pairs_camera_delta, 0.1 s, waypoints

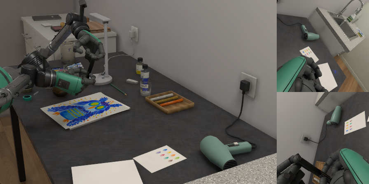R -172 -67 1313, 55 -33 77, 76 57 -30, 1, tips 16 35 106, 18 57 108, 6 45 63, -10 43 56, -22 42 51. L -182 -123 1260, -23 65 -73, -93 -36 -2, 17, tips 17 -26 106, 16 -73 109, 6 -43 74, -10 -40 66, -21 -39 59. Camera 666, 1 -93 -38

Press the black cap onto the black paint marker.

R: position x=+0 y=+0 z=+1 rotation rx=-0.3 ry=-0.1 rz=+0.1 grip=-1 thumb thumb_x=+3 thumb_y=+14 thumb_z=-8 index index_x=+3 index_y=-15 index_z=-10 middle middle_x=+0 middle_y=+0 middle_z=+0 ring ring_x=+0 ring_y=-1 ring_z=+0 little little_x=+0 little_y=+0 little_z=+0 | L: position x=+7 y=-1 z=-1 rotation rx=+7.5 ry=+3.1 rz=-0.8 grip=-1 thumb thumb_x=+0 thumb_y=+2 thumb_z=+0 index index_x=-3 index_y=+1 index_z=+0 middle middle_x=+0 middle_y=-1 middle_z=+0 ring ring_x=+0 ring_y=+0 ring_z=+0 little little_x=+0 little_y=+0 little_z=-1
